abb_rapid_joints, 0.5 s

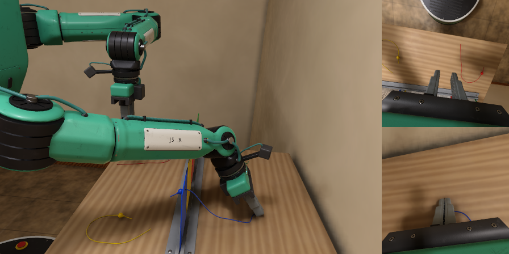R joints 75 5 -94 47 56 -52 -129, 854 -29 16, 56 4 -83, 7 -100 0, 1. L joints 93 31 -95 115 91 -86 87, 488 73 163, 0 0 -100, -5 100 0, 24. Torso joints 625. Camera 769 -623 465, -14 91 -38, 99 17 4
T_ROB_R: MoveAbsJ [75.3,5.1,-93.8,46.6,55.8,-51.7,-129.1], vmax, fine, tool0;
T_ROB_R: g_MoveTo 0.9;
T_ROB_L: MoveAbsJ [92.9,30.9,-95.0,114.8,90.7,-85.7,86.7], vmax, fine, tool0;
T_ROB_L: g_MoveTo 24.0;
Set_torso [625.2];

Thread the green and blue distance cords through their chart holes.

T_ROB_R: MoveAbsJ [76.0,5.4,-93.5,47.3,56.1,-52.6,-129.2], vmax, fine, tool0;
T_ROB_R: g_MoveTo 30.0;
